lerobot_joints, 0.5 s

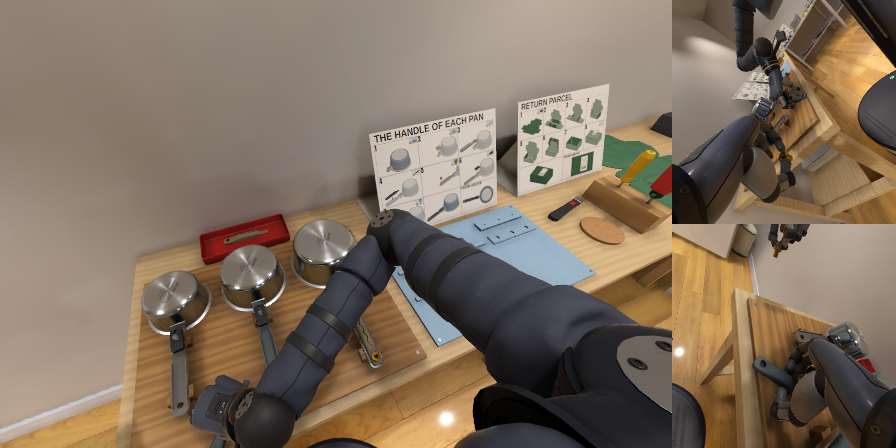R joints 67 6 -116 120 16 -73 80, 289 109 791, 7 -2 -100, 62 78 2, 16, tips 17 25 106, 17 68 108, 6 43 74, -10 40 66, -22 39 60. L joints -49 57 35 110 123 -71 -110, 299 367 857, 30 -30 -91, 1 95 -31, 5, tips 18 -32 107, 18 -59 108, 7 -45 63, -10 -42 56, -22 -42 50. Torso joints 688. Base. Head -23 46. Camera 125 -31 1401, 64 -27 -72, -39 -92 0
{"right_j1.pos": 67.2, "right_j2.pos": 5.9, "right_j3.pos": -115.9, "right_j4.pos": 120.0, "right_j5.pos": 16.4, "right_j6.pos": -73.0, "right_j7.pos": 79.6, "right_grip.pos": 16, "right_thumb_x.pos": 17.3, "right_thumb_y.pos": 25.1, "right_thumb_z.pos": 106.3, "right_index_x.pos": 17.1, "right_index_y.pos": 68.2, "right_index_z.pos": 107.7, "right_middle_x.pos": 5.8, "right_middle_y.pos": 43.2, "right_middle_z.pos": 74.5, "right_ring_x.pos": -9.5, "right_ring_y.pos": 39.8, "right_ring_z.pos": 65.6, "right_little_x.pos": -21.5, "right_little_y.pos": 38.6, "right_little_z.pos": 59.8, "left_j1.pos": -49.4, "left_j2.pos": 57.4, "left_j3.pos": 34.8, "left_j4.pos": 110.3, "left_j5.pos": 122.6, "left_j6.pos": -71.3, "left_j7.pos": -109.8, "left_grip.pos": 5, "left_thumb_x.pos": 17.6, "left_thumb_y.pos": -32.3, "left_thumb_z.pos": 107.1, "left_index_x.pos": 18.0, "left_index_y.pos": -59.5, "left_index_z.pos": 107.9, "left_middle_x.pos": 6.5, "left_middle_y.pos": -45.0, "left_middle_z.pos": 62.7, "left_ring_x.pos": -9.7, "left_ring_y.pos": -42.5, "left_ring_z.pos": 55.7, "left_little_x.pos": -22.1, "left_little_y.pos": -42.0, "left_little_z.pos": 50.5, "t1.pos": 688.4, "forward.pos": 0.0, "left.pos": 0.0, "turn_left.pos": 0.0, "pan.pos": -22.9, "tilt.pos": 45.8}

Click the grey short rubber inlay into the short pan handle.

{"right_j1.pos": 66.7, "right_j2.pos": 6.0, "right_j3.pos": -116.1, "right_j4.pos": 119.6, "right_j5.pos": 16.0, "right_j6.pos": -72.8, "right_j7.pos": 79.5, "right_grip.pos": 12, "right_thumb_x.pos": 17.0, "right_thumb_y.pos": 30.4, "right_thumb_z.pos": 106.9, "right_index_x.pos": 17.2, "right_index_y.pos": 64.4, "right_index_z.pos": 108.2, "right_middle_x.pos": 5.8, "right_middle_y.pos": 43.2, "right_middle_z.pos": 74.6, "right_ring_x.pos": -9.6, "right_ring_y.pos": 39.8, "right_ring_z.pos": 65.6, "right_little_x.pos": -21.4, "right_little_y.pos": 38.7, "right_little_z.pos": 59.9, "left_j1.pos": -49.4, "left_j2.pos": 57.4, "left_j3.pos": 34.8, "left_j4.pos": 110.3, "left_j5.pos": 122.6, "left_j6.pos": -71.3, "left_j7.pos": -109.8, "left_grip.pos": 0, "left_thumb_x.pos": 17.5, "left_thumb_y.pos": -44.4, "left_thumb_z.pos": 100.0, "left_index_x.pos": 20.1, "left_index_y.pos": -48.1, "left_index_z.pos": 101.0, "left_middle_x.pos": 6.5, "left_middle_y.pos": -45.0, "left_middle_z.pos": 62.6, "left_ring_x.pos": -9.8, "left_ring_y.pos": -42.6, "left_ring_z.pos": 55.5, "left_little_x.pos": -21.8, "left_little_y.pos": -42.0, "left_little_z.pos": 50.4, "t1.pos": 688.3, "forward.pos": 0.0, "left.pos": 0.0, "turn_left.pos": 0.0, "pan.pos": -23.0, "tilt.pos": 45.7}
